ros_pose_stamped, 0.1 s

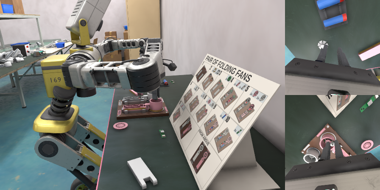R 349 -139 840, 0 0 -100, -53 -85 1, 15. L 359 328 804, 0 0 -100, -52 -86 0, 32. Base. Camera 221 -1014 1155, 8 94 -33, 99 -10 -5
right_pose: {position: {x: 0.3488, y: -0.1387, z: 0.8396}, orientation: {x: 0.961, y: -0.276, z: -0.001, w: 0.002}}
right_gripper: {position: 0.0147}
left_pose: {position: {x: 0.3591, y: 0.3279, z: 0.8041}, orientation: {x: 0.964, y: -0.268, z: -0.001, w: 0.001}}
left_gripper: {position: 0.0320}
base: {forward: 0.0000, left: 0.0000, turn_left: 0.000}

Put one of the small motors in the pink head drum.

right_pose: {position: {x: 0.3494, y: -0.1199, z: 0.8350}, orientation: {x: 0.961, y: -0.276, z: 0.000, w: 0.000}}
right_gripper: {position: 0.0088}
left_pose: {position: {x: 0.3599, y: 0.3592, z: 0.7928}, orientation: {x: 0.962, y: -0.272, z: -0.001, w: 0.000}}
base: {forward: -0.0001, left: 0.0000, turn_left: 0.000}
